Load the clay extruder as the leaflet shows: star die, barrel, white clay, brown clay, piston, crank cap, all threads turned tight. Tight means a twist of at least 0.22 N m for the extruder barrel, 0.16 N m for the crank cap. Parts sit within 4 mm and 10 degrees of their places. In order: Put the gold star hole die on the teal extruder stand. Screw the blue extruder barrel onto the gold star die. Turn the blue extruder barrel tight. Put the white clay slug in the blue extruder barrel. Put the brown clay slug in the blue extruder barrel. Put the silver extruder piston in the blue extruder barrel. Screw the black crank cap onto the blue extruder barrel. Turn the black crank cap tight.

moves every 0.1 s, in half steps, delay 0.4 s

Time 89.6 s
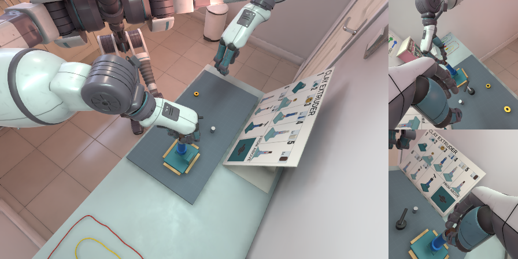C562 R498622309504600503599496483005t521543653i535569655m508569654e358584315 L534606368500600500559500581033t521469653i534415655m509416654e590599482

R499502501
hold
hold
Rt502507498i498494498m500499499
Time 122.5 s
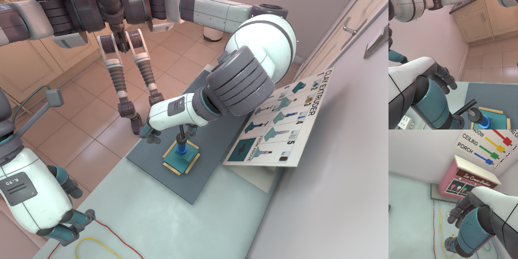C562 R447607260500600500548500412032t521532653i534584655m509585655e329577325 L493611304500600500600500508061t520483653i534402655m509401655e565592397

L471498522500494500500t501497500
L478500529499494501500
L488502534499494501500
L500500533500492500500t502498500
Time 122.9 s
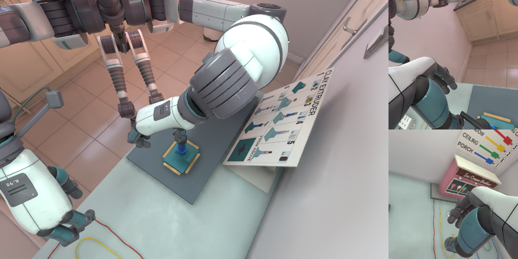C562 R446607260500600500548500412032t521532653i534584655m509585655e329578325 L486612303500600500599500512060t520482653i534402655m509401655e563590395

L509500533500492500500t503500500
L517500530501492501500e526498536
L526500525501494501500t503502500e524500535
L533500518500494500500e522500532
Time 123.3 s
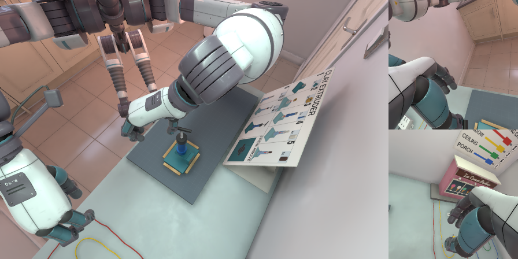C562 R446607260500600500548500412032t521532653i534584655m509585655e329578325 L482612308500600500599500516058t520480653i534402655m509401655e565590397

L538502508500492500500t501504501e519508526
L538502497500492500500e513502520
L537502487501494501500t500505501
L532500478500494500500t499504500
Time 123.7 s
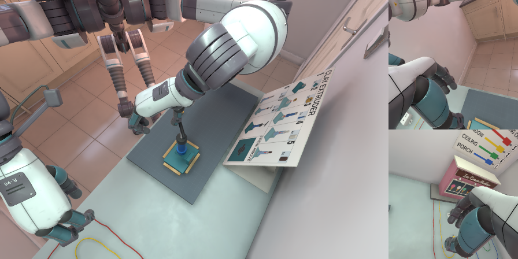C562 R446607260500600500548500412032t521532653i534584655m509585655e329577325 L485611314500600500598500521057t522479653i534402655m509401655e569589404

L526500470500494500500
L517500465500494500500
L508500459500492500500t497503500
L498500460499492499500
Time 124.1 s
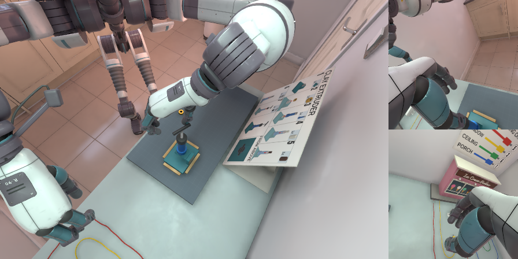C562 R446607260500600500548500412032t521532653i534584655m509585655e329577325 L493612313499600500597500526059t524481654i534402655m509401655e572590408

L487500463499494499500t496501499e481488477
L478500468500494500500t497499499e482486481
L471500475500494500500t497497499
L465500483499494499500
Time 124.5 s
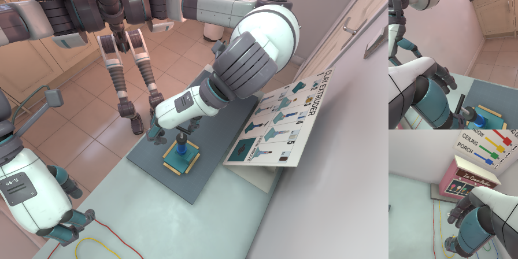C562 R447607260500600500548500412032t521532653i534584655m509585655e329577325 L496612306499600500595501531062t523484654i534402655m509401655e571591405

L463500493499494499500t499496500
L463500504500494500500t500495500
L468500513499492501500
L474500522499492501500t501495500
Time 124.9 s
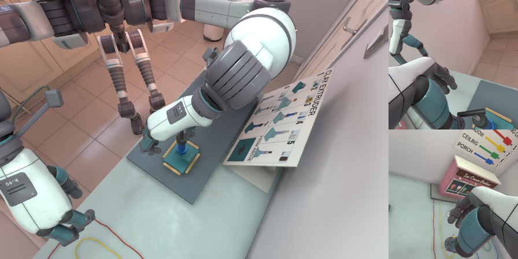C562 R446607260500600500548500412032t521532653i534584655m509585655e329578325 L492612300500600501594500535064t520486653i534402655m509401655e567589401

L481500529499492501500t502496500
L489500532500494500500t503497500e515490525
L497500535500494500500
L509498533500494500500t503500501
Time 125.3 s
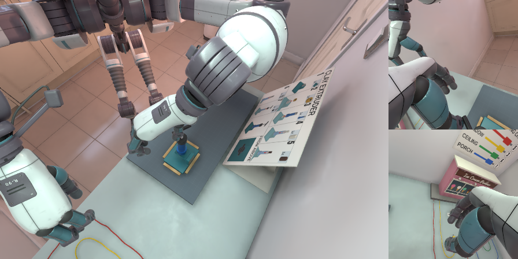C562 R446607260500600500548500412032t521532653i534584655m509585655e329578325 L485612301500600500592500540061t519483653i534402655m509401655e566588399

L520500530500492500500t503501501
L529500525501492501500t503502501
L533500518501494501500t502503500
L538502505500494500500t502504500
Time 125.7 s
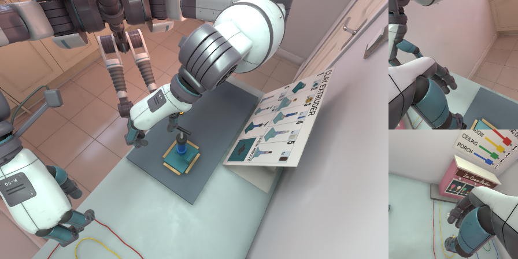C562 R446607260500600500548500412032t521532653i534584655m509585655e329577325 L483612307500600500590500544057t520479653i534402655m509401655e568586404

L538500497500494500500t500505500e512498522
L537500487500492500500t499505500
L533500477500492500500t498505500
L526502470500494500500
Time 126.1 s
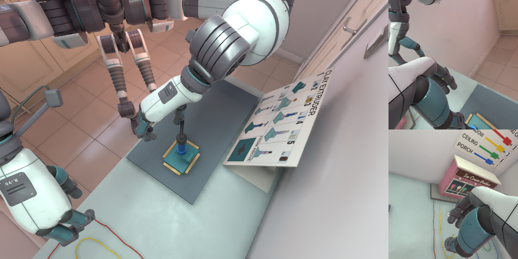C562 R446607260500600500548500412032t521532653i534584655m509585655e329577325 L488612312500600500588500548056t523478653i534402655m509401655e573587410

L518502464500494500500t497504500
L506502462500494500500
L493502463500494500500t496501500
L491500476499494499500t496499500
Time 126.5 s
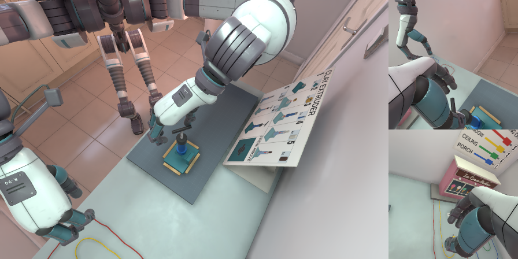C562 R446607260500600500548500412032t521532653i534584655m509585655e329577325 L495612309500600500585500553060t524482653i534402655m509401655e574587413

L502500496t497498500
L511500517t498496500e511494520
L514500533
L511498539t501498500
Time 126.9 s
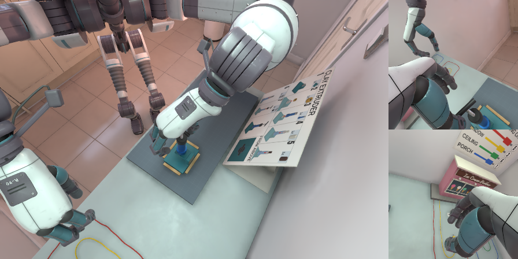C562 R447607260500600500548500412032t521532653i534584655m509585655e329577325 L496612302499600500583501556064t522486653i534402655m509401655e572588409

L509498536
L505498526
hold
L500500503
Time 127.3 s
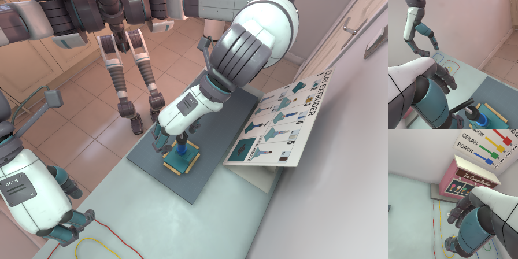C562 R446607260500600500548500412032t521532653i534584655m509585655e329577325 L498612306500600500582500557061t520483653i534402655m509401655e573587412

hold
hold
Lt501498500i500502500m500502500
Lt501495500i500505500m500505500
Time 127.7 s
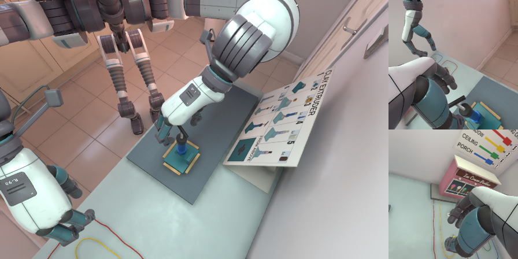C562 R446607260500600500548500412032t521532653i534584655m509585655e329577325 L499612310500600499582501557061t521483653i534402655m509401655e576588416

Lm500505500
Lt500495500i500505500m500505500
Lt500496500i500505500m500505500
Lt500496500i500505500m501505500
Lt500496500i500505500m501505500
